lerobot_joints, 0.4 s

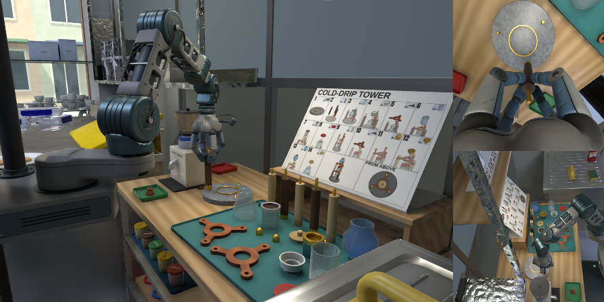R joints 29 -63 24 104 0 52 -141, 526 136 908, 0 0 -100, -100 9 0, 21, tips 0 -20 156, 20 0 157, 0 20 157, -20 0 157. Torso joints 583. Base. Camera 19 -871 1192, 49 84 -23, 86 -50 0
{"j1.pos": 29.2, "j2.pos": -63.1, "j3.pos": 24.3, "j4.pos": 104.1, "j5.pos": -0.2, "j6.pos": 51.6, "j7.pos": -141.0, "grip.pos": 13, "thumb_x.pos": 0.0, "thumb_y.pos": -20.0, "thumb_z.pos": 156.4, "index_x.pos": 19.5, "index_y.pos": 0.0, "index_z.pos": 157.1, "middle_x.pos": 0.0, "middle_y.pos": 19.6, "middle_z.pos": 156.6, "ring_x.pos": -19.6, "ring_y.pos": 0.0, "ring_z.pos": 156.6, "t1.pos": 583.1, "forward.pos": 0.0, "left.pos": 0.0, "turn_left.pos": 0.0}

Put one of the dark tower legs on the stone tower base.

{"j1.pos": 29.1, "j2.pos": -63.0, "j3.pos": 25.0, "j4.pos": 104.1, "j5.pos": -0.2, "j6.pos": 50.8, "j7.pos": -141.1, "grip.pos": 3, "thumb_x.pos": 0.0, "thumb_y.pos": -16.6, "thumb_z.pos": 155.0, "index_x.pos": 11.6, "index_y.pos": 0.0, "index_z.pos": 153.3, "middle_x.pos": 0.0, "middle_y.pos": 13.3, "middle_z.pos": 153.9, "ring_x.pos": -11.8, "ring_y.pos": 0.0, "ring_z.pos": 152.9, "t1.pos": 583.0, "forward.pos": 0.0, "left.pos": 0.0, "turn_left.pos": 0.0}
